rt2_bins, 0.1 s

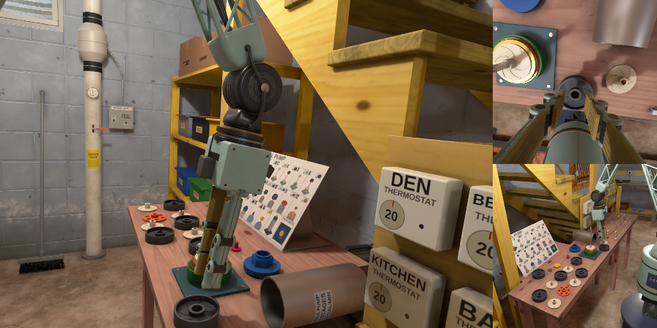R 49 -461 101, 2 17 -98, -100 0 -2, 39. Camera -472 -287 386, 90 -41 -15, -40 -91 7

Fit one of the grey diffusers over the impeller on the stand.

0 128 128 128 128 128 128 198
